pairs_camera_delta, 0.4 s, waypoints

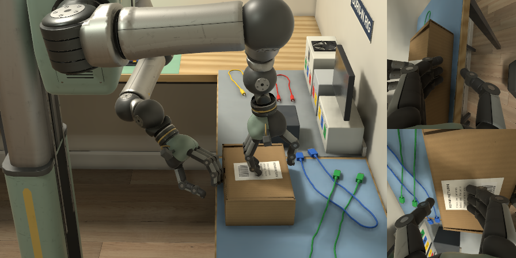R 193 82 1533, 18 85 50, -98 16 10, 66, tips 0 -44 145, 23 37 146, 0 39 146, -23 40 146. L 36 139 1553, 64 76 -15, -67 64 38, 34, tips 0 27 145, 23 -25 146, 0 -25 147, -23 -24 146. Base. Camera 943, -2 -86 -50

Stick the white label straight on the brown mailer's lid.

R: position x=-42 y=+4 z=+2 rotation rx=+0.0 ry=-0.5 rz=-0.2 grip=+6 thumb thumb_x=+0 thumb_y=+0 thumb_z=+0 index index_x=+0 index_y=+10 index_z=+0 middle middle_x=+0 middle_y=+6 middle_z=+1 ring ring_x=+0 ring_y=+5 ring_z=+0 | L: position x=+1 y=+0 z=+0 rotation rx=+0.0 ry=-0.1 rz=+0.2 grip=+1 thumb thumb_x=+0 thumb_y=+1 thumb_z=+0 index index_x=+0 index_y=-1 index_z=+0 middle middle_x=+0 middle_y=+0 middle_z=+0 ring ring_x=+0 ring_y=-3 ring_z=+1 | base forward=+0 left=+0 turn_left=+0.0
